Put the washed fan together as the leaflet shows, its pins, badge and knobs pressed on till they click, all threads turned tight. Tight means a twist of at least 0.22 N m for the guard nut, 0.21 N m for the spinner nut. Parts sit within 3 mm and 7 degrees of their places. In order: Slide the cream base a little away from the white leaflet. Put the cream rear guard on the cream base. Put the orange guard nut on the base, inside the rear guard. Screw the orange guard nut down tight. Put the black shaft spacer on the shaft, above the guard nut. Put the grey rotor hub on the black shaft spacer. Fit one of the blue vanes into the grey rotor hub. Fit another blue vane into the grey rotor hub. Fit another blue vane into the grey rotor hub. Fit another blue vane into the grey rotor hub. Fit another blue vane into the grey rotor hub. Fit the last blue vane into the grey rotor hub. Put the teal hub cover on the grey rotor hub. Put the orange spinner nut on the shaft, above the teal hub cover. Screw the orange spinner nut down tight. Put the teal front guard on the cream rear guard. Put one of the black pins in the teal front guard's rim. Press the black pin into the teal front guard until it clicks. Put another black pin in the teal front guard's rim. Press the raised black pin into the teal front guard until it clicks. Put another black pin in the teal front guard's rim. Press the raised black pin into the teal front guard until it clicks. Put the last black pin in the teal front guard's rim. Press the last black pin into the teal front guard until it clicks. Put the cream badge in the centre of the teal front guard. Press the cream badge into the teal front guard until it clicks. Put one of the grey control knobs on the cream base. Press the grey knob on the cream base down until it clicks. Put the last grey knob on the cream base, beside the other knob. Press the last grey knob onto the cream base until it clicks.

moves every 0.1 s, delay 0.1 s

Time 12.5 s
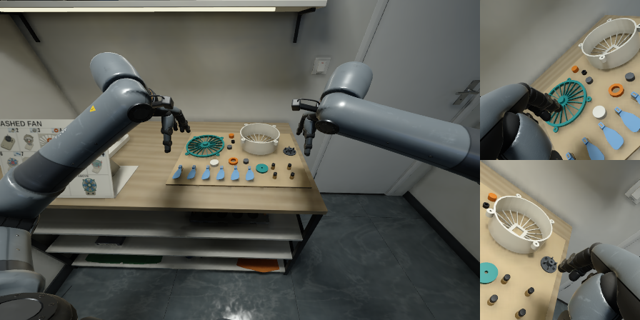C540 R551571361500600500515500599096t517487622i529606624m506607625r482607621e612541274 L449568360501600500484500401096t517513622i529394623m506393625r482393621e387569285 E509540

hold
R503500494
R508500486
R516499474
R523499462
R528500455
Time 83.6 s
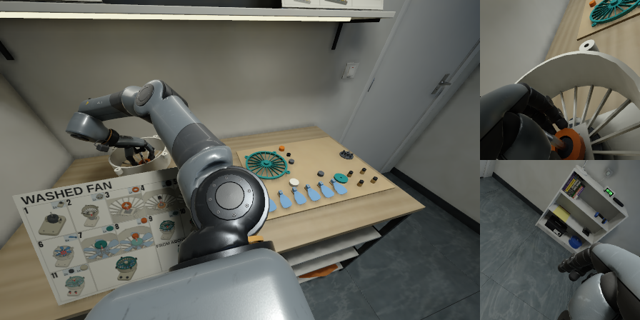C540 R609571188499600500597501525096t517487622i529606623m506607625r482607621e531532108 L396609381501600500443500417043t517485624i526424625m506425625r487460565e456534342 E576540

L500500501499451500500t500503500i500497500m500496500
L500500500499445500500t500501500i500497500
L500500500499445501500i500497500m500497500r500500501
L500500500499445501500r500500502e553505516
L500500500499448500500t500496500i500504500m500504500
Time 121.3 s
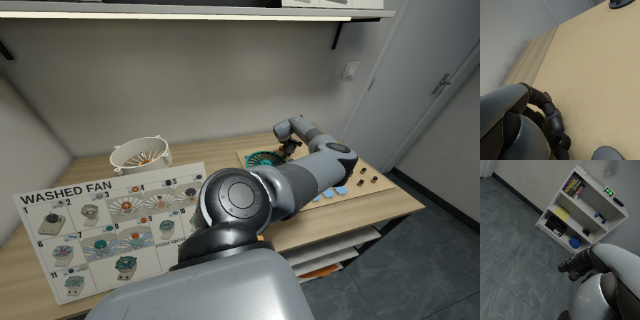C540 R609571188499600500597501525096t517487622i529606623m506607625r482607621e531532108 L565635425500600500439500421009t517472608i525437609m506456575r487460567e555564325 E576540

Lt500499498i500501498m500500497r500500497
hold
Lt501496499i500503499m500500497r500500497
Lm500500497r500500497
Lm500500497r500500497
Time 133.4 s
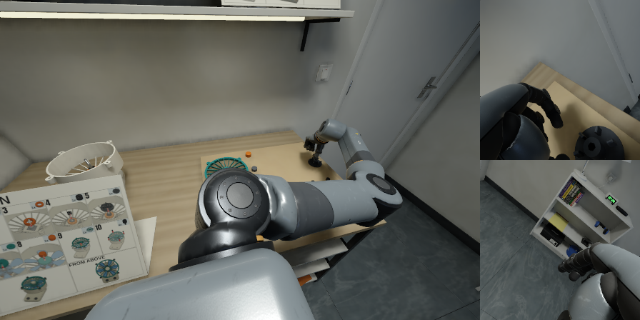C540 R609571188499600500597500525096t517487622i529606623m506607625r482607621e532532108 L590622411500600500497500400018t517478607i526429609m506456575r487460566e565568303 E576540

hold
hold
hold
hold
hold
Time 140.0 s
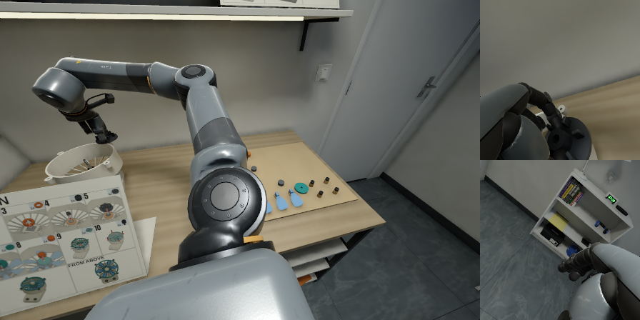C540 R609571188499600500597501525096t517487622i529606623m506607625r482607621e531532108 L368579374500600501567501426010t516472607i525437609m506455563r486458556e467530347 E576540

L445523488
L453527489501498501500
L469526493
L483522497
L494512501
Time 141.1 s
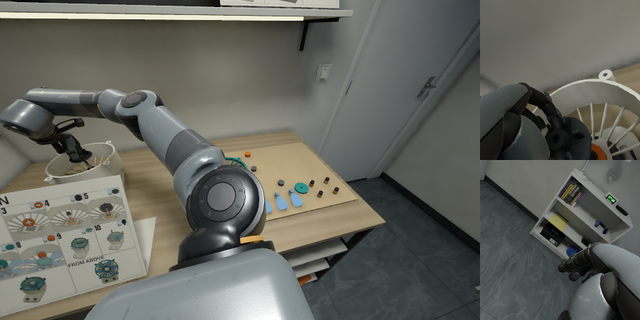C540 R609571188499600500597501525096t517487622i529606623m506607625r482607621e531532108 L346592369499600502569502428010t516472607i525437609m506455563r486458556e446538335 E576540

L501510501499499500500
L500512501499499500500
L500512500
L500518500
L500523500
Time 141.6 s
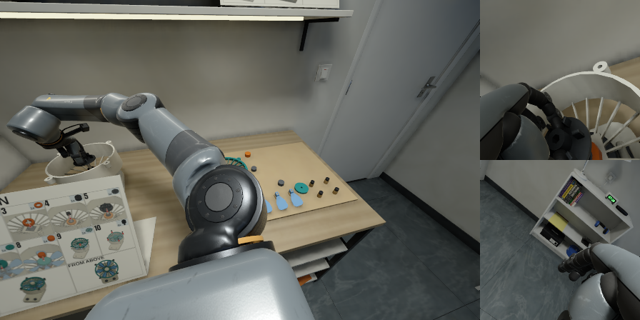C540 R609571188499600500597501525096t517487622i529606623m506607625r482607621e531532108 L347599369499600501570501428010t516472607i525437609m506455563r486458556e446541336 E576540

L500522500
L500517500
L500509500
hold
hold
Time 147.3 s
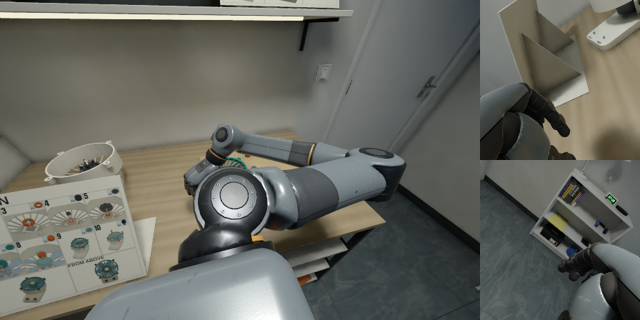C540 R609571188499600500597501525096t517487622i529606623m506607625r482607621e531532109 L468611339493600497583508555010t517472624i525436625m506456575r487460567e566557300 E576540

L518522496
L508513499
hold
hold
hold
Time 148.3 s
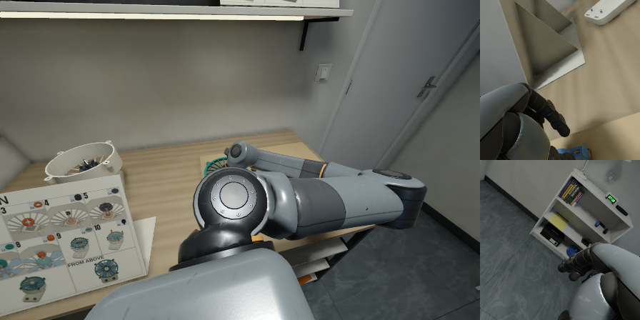C540 R609571188499600500597501525096t517487622i529606623m506607625r482607621e531532108 L475625338495600495584507555010t517472624i525436625m506456575r487460567e566562298 E576540

L500511500
L500506500
hold
hold
Lt500496500i500503500
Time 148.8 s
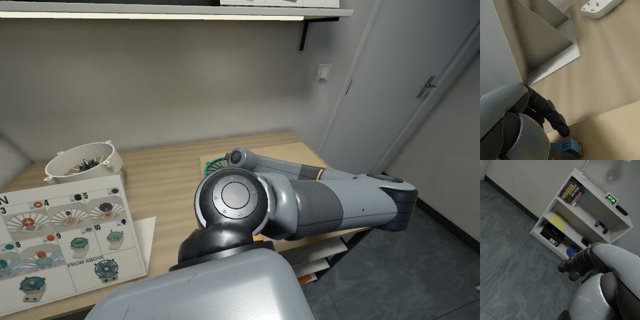C540 R609571188499600500597501525096t517487622i529606623m506607625r482607621e531532108 L475629338495600496583507555010t517472624i525436625m506456575r487460567e566564298 E576540

Lt500494500i500505500
hold
Lt500499500i500505500
Li499505500
Lt500501500i499505500
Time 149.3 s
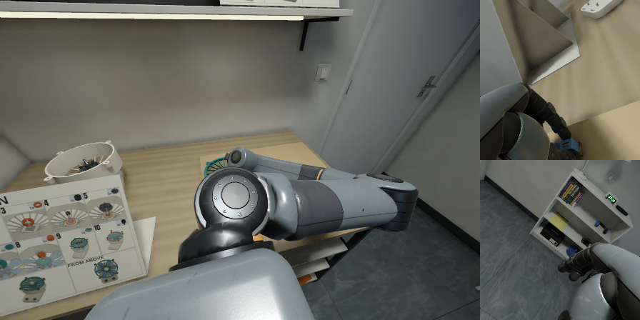C540 R609571188499600500597501525096t517487622i529606623m506607625r482607621e531532108 L475629338495600496584507555003t517469624i524442625m506456575r487460567e566564298 E576540

Li499506500
Lt500497499i500502499
Lt501492498i500505498m500500498r500500498
Lt501490498i500505497m500500497r500500497
Li499506498m500500497r500500497
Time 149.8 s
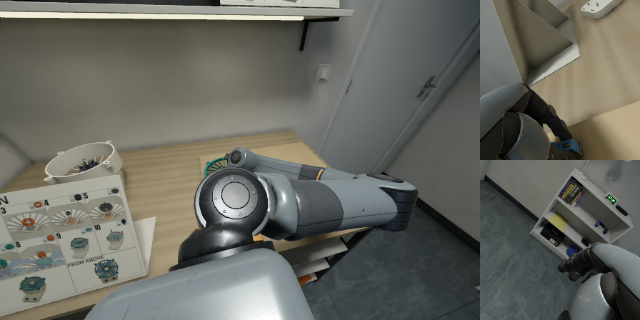C540 R609571188499600500597501525096t517487622i529606623m506607625r482607621e531532108 L475629338495600496584507555001t516468624i524445625m506456573r487460565e566564298 E576540

Lt501493499m500500497r500500497
Lt501496499i500504499m500500497r500500497
Lm500500497
Lr500499498
L500499499r500499499
L500492500e501492501
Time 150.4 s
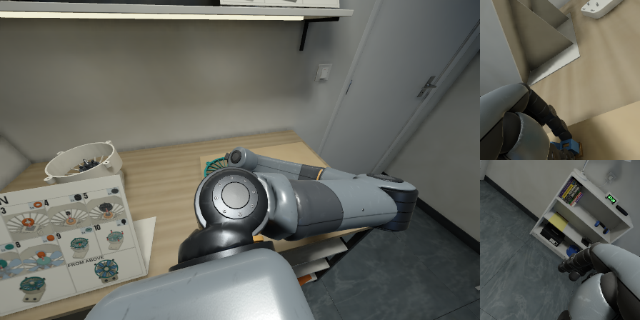C540 R609571188499600500597501525096t517487622i529606623m506607625r482607621e531532108 L475628338495600496583507555001t516468624i524444625m506456569r487459561e566564298 E576540

L500483500
L502473500
L502464500500501500500
L495452503500503500500e502477501
L484445507500506500500e500474511
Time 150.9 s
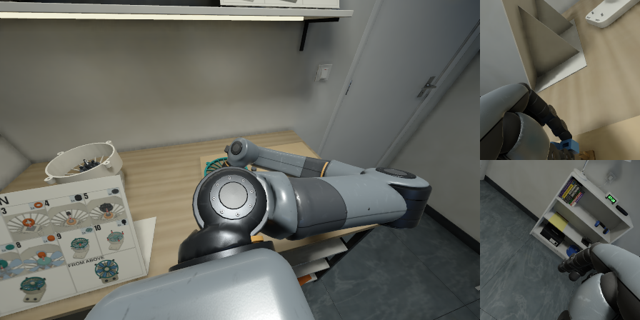C540 R609571188499600500597501525096t517487622i529606623m506607625r482607621e531532108 L475615338495600496584507554001t516468624i524444625m506456569r487459561e567555297 E576540

L471446510500511500500
L460452513500514500500t501494499i499506498
L451459514500516500500t501493498m500500499e484472544
L445465515500518500500t501492498i499508497m500500498r500499499e478465548
L441472515500519501500t502492498r500499498e468461549
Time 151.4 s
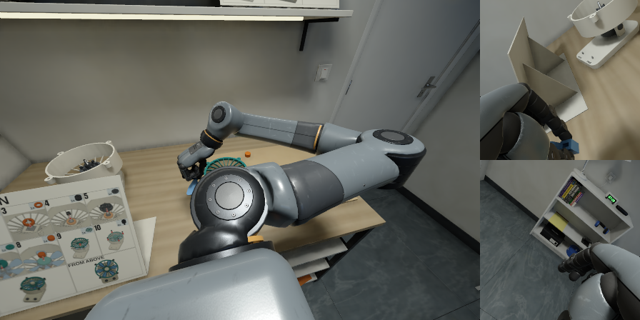C540 R609571188499600500597501525096t517487622i529606623m506607625r482607621e531532108 L456589344495600497594506533000t516467624i524444625m506456568r487459561e560540316 E576540

L439477515501519501500m500499498
L437482514501519501500
L436486514501519501500r500500499e442452535
L435490513501519501500e434452526
L433493512501519501500e428455519
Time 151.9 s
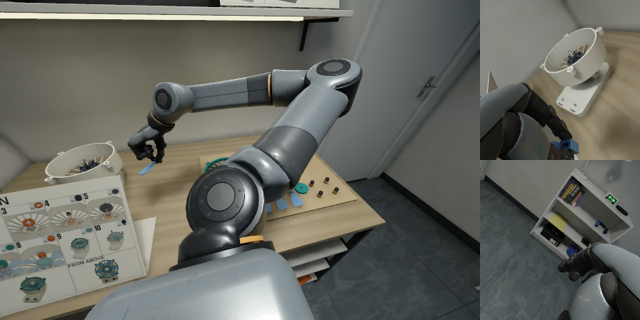C540 R609571188499600500597501525096t517487622i529606623m506607625r482607621e531532108 L423578351495600498600505499001t516467624i524445625m506455566r487458558e532515337 E576540

L433497512501519502500e424462512
L434500512501518502500e423471506
L433503511501518502500
L433506510501519501500
L433510509501518501500e431528514
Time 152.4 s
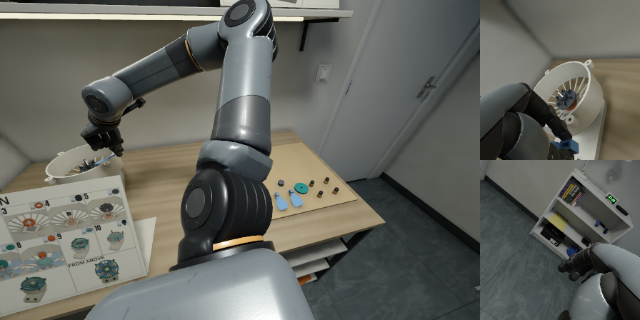C540 R609571188499600500597501525096t517487622i529606623m506607625r482607621e531532108 L388578357494600500594506466001t516467624i524445625m506455566r487458558e491504341 E576540

L434512509501518502500e438556521
L437514511501516502500
L442518513501514502500
L447523512502510501500e446569489
L449527509502507501500e446554476
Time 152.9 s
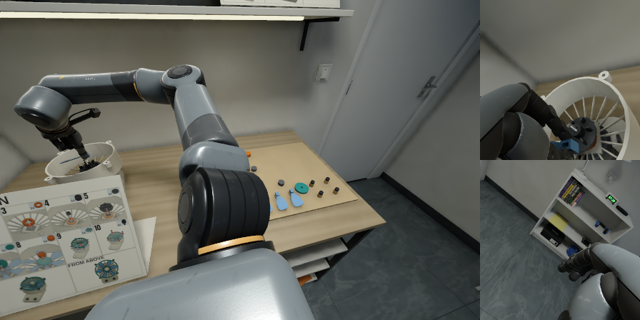C540 R609571188499600500597501525096t517487622i529606623m506607625r482607621e531532108 L355585362493600501581506441001t516467624i524445625m506455566r487458558e459540345 E576540

L461525505
L479526505
L491514505502500501500
L498505503
hold
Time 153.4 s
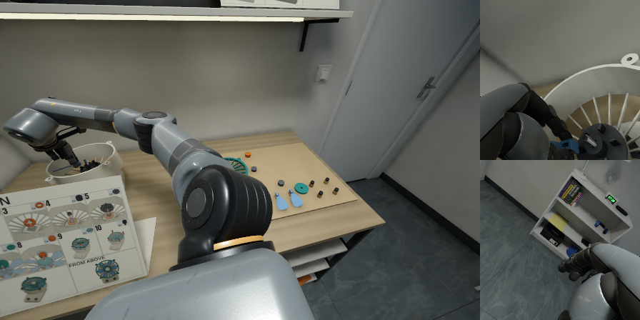C540 R609571188499600500597501525096t517487622i529606623m506607625r482607621e531532108 L341596365494600503578507438001t516467624i524445625m506455566r487458558e448550337 E576540

hold
hold
hold
L501501502500498503500
L501502503499496505500
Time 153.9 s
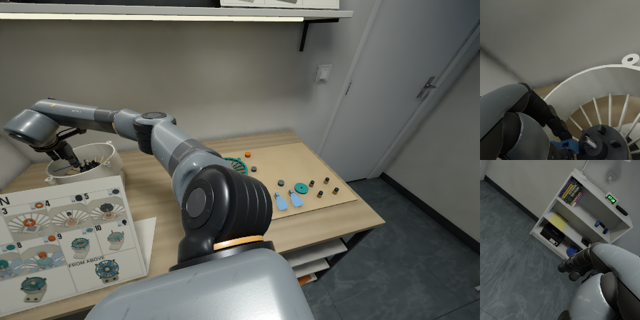C540 R609571188499600500597501525096t517487622i529606623m506607625r482607621e531532108 L341597365493600503578508438001t516467624i524445625m506455566r487458558e449550338 E576540

L501505502499496504500
L500508500
L500507500500500500500
hold
hold
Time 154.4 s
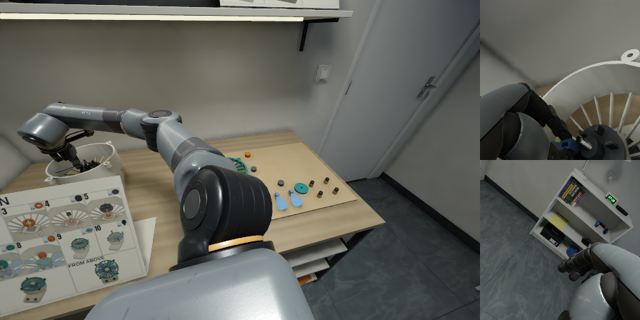C540 R609571188499600500597501525096t517487622i529606623m506607625r482607621e531532109 L341599366488599502580511441001t516467624i524445625m506455566r487458558e451550340 E576540

hold
hold
hold
L500499499t503493499i499507498
L500501499t503495499i500505498m500501501r500500501
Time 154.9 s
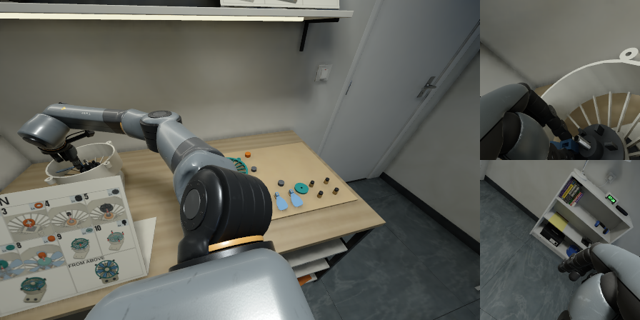C540 R609571188499600500597501525096t517487622i529606623m506607625r482607621e531532108 L341599366488599502580511441001t516467624i524445625m506455566r487458558e451551340 E576540

L500504500m500501502r500501502
L500507500
L500507501r500501502
L500505501
hold
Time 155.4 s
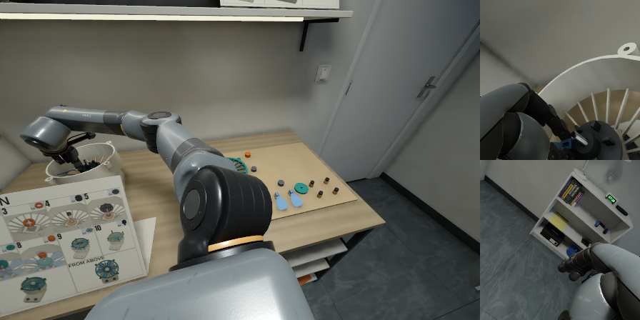C540 R609571188499600500597501525096t517487622i529606623m506607625r482607621e531532108 L341602366488599502580511441001t517467624i524444625m506456568r487459560e451552340 E576540

L500501500
hold
hold
hold
Lt501497499i500503499
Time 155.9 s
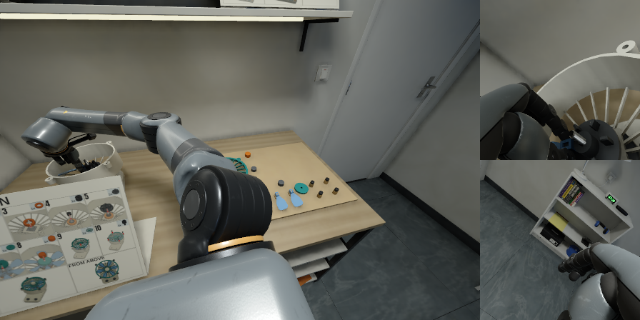C540 R609571188499600500597501525096t517487622i529606623m506607625r482607621e531532108 L341602366488599502580511441001t517467624i524444625m506456568r487459561e450552340 E576540

Lt500499500i500500501
Lt500501500i500499500
Lt500502500i500499499
Lt500503500i500498499
Lt500503500i500497500
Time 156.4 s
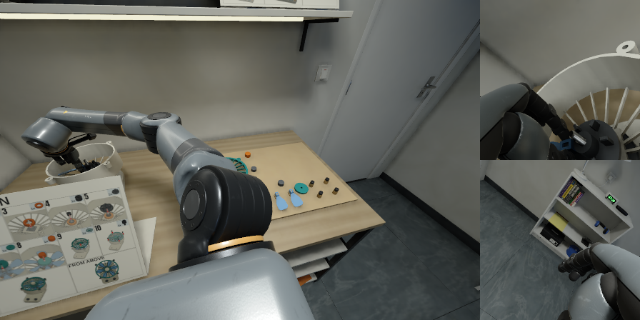C540 R609571188499600500597501525096t517487622i529606623m506607625r482607621e531532108 L341602366488599502580511441004t516470624i524442625m506456568r487459561e450552340 E576540

Lt500504500i500496500
Lt501503500i500498500
Lt501501500
hold
L499496500
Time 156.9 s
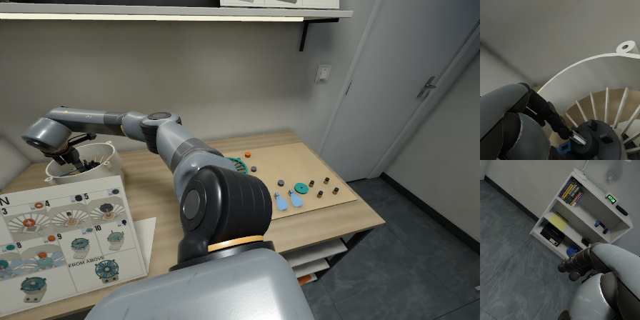C540 R609571188499600500597501525096t517487622i529606623m506607625r482607621e531532108 L341602366488599502580511441009t517473624i525439625m506456568r487459561e450552340 E576540

L497488500
L500478497t500502500i501496500m500500503r500500502
L506469493500501500500t500501500m500500505r500501504
L521464492500503500500t500499500m500500505r500501504
L539461493500505500500m500500504r500500503
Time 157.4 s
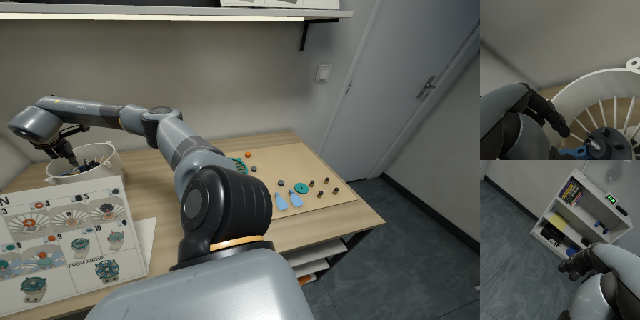C540 R609571188499600500597500525096t517487622i529606623m506607625r482607621e531532108 L345589364488599502579511440011t517474624i525436625m506456572r487460564e454545343 E576540

L553465496500508499500r500500502
L561470497500511499500
L564476497500515498500m500500501r500500501
L564481498499518498500
L565483499499520498500
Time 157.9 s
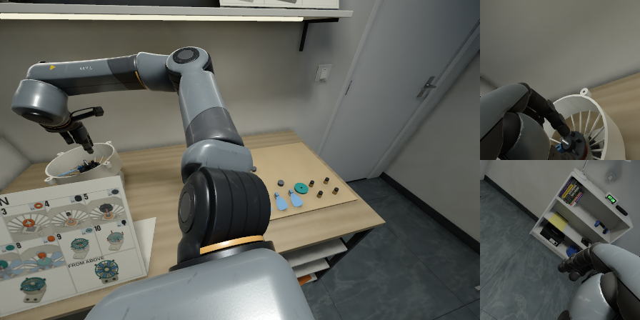C540 R609571188499600500597501525096t517487622i529606623m506607625r482607621e531532109 L375575362489599506564512424010t517472624i525435625m506456575r487460566e478514346 E576540

L566486501499520498500
L567488502499521498500
L567490502499522498500
L566493501499521498500
L567495501499521498500
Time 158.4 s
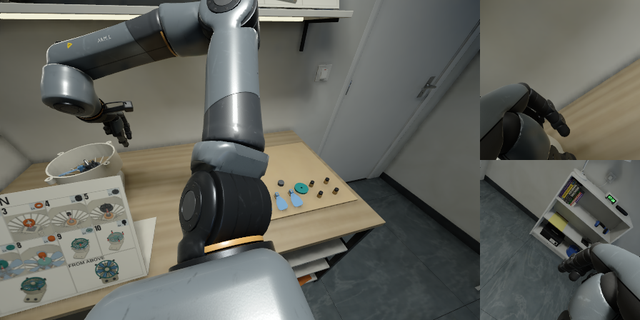C540 R609571188499600500597501525096t517487622i529606623m506607625r482607621e531532108 L411569363493599508532510406010t517472624i525435625m506456575r487460567e500498336 E576540

L567497502499522498500
L567498502500522498500
L566500501499521498500
L567502502499521498500
L566504502499521499500
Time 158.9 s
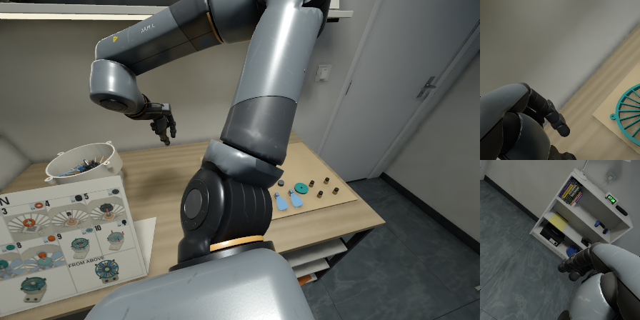C540 R609571188499600500597501525096t517487622i529606623m506607625r482607621e531532108 L447569364498600509494509401010t517472624i525435625m506456575r487460567e521492323 E576540

L567505502499521499500
L566507501499521498500
L566509501499521498500
L565511501499521499500
L566514501500521499500e520504468
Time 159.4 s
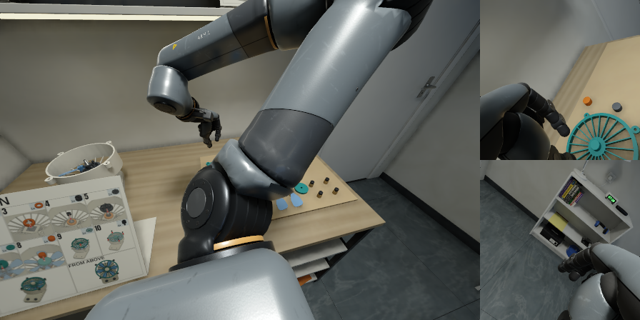C540 R609571188499600500597501525096t517487622i529606623m506607625r482607621e531532108 L482573365502600508457508410010t517472624i525435625m506456575r487460567e538494307 E576540

L565516500500521499500e516504471
L564518500499521499500e514505476
L564520500499521499500e513506482
L563523500499519499500e512507485
L562527499500517499500e512510488
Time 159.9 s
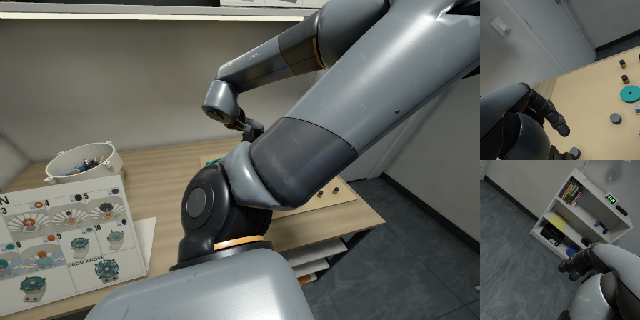C540 R609571188499600500597501525096t517487622i529606623m506607625r482607621e531532108 L516583365504600505427506432010t517472624i525435625m506456575r487460567e547497295 E576540

L561532498500514499500e513512490
L558536495500510499500
L554541494500506499500
L545545493500504499500
L536549491e514521505
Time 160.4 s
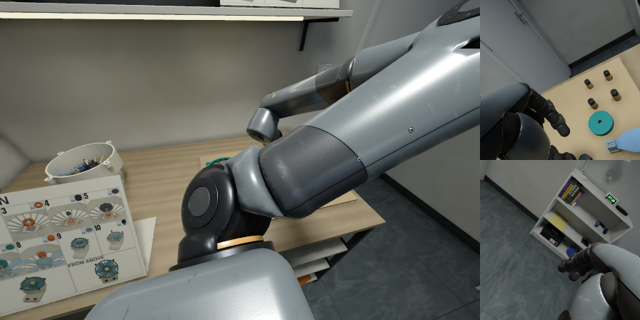C540 R609571188499600500597501525096t517487622i529606623m506607625r482607621e531532109 L545604362505600504416506446010t517472624i525435625m506456575r487460567e555506291 E576540

L524544491e511519507
L513535492e509516508
L505522494
L502509497
hold
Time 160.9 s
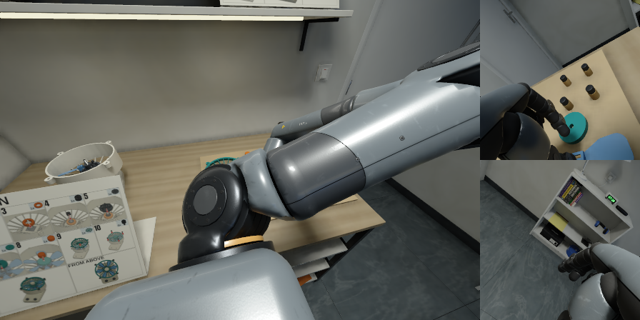C540 R609571188499600500597501525096t517487622i529606623m506607625r482607621e531532108 L552619358506600504416507446010t517472624i525435625m506456575r487460567e559514294 E576540

L500500500
hold
L500506500
L499516500
L499522500
L500521500
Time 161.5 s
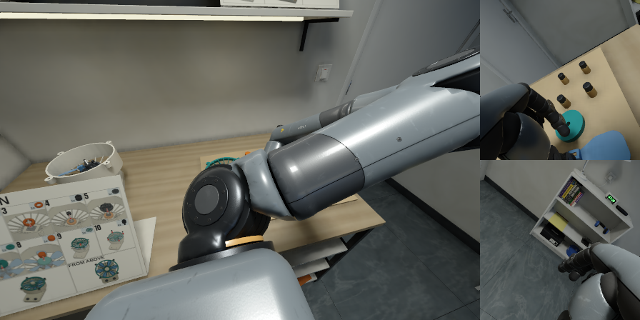C540 R609571188499600500597501525096t517487622i529606623m506607625r482607621e531532109 L552624358506600504416507446010t517472624i525435625m506456575r487460567e560518297 E576540

L500515500
L499507500
hold
hold
Lt500494500i500505500
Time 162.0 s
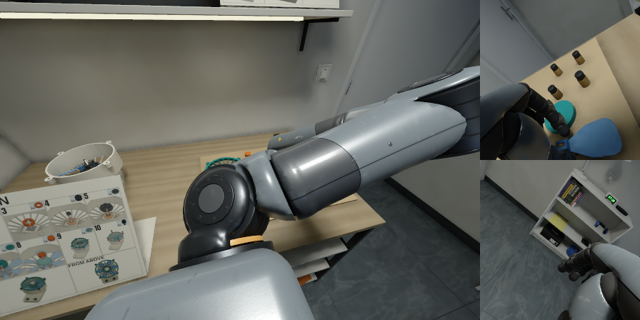C540 R609571188499600500597501525096t517487622i529606623m506607625r482607621e531532109 L552629358506600504416507446010t517472624i525435625m506456575r487460567e561521299 E576540

hold
Lt500494500i500505500
Lt500494500i500505500
Lt500499500i500505500
Lt500498499i500503499
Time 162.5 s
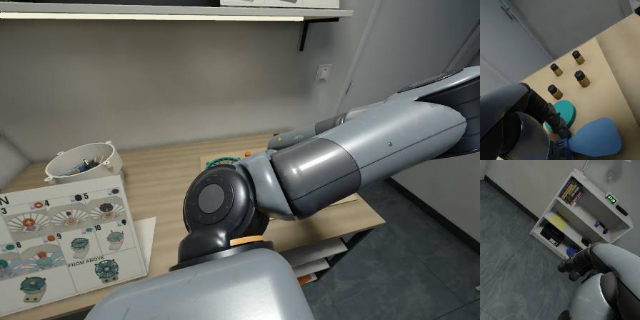C540 R609571188499600500597501525096t517487622i529606623m506607625r482607621e531532109 L552629358506600504416507446001t517466624i525441626m506456575r487460567e561521298 E576540

Lt501494498i500505498m500500499r500500499
Lt501490497i500506497m500500497r500500497
Lt501492498i500505498
Lm500500497r500500497
Lm500500497r500500497
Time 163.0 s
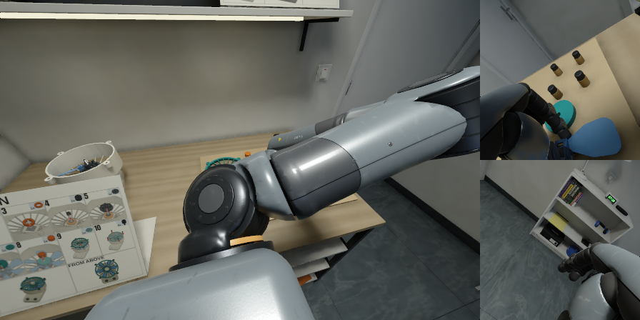C540 R609571188499600500597501525096t517487622i529606623m506607625r482607621e531532108 L552629358506600504416507446000t516465624i524442625m506456572r487460563e561521298 E576540

Lm500500497r500500497
hold
L500496500m500500497r500499498
L500488500e496489496
L494481500e494484496
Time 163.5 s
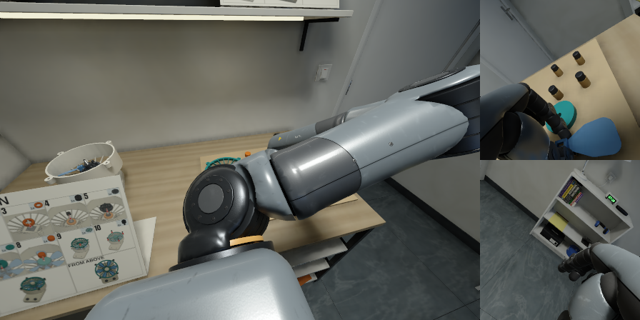C540 R609571188499600500597501525096t517487622i529606623m506607625r482607621e531532108 L552627358506600504416507446000t516465624i524442625m506456567r487459560e561519297 E576540

L484476500e493484497
L469473500e492486503
L454472502i500507498m500499499r500499499e490489515
L444473503t502493498e488492526
L440476504e487497533
